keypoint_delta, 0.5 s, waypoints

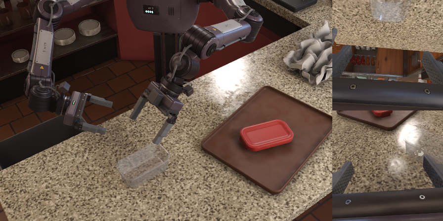R -215 902 914, 94 34 -6, -6 0 -100, 110. L -79 827 794, -54 74 -39, 58 0 -82, 110. Camera 1023, -2 69 72, 100 2 0

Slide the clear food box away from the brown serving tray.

done
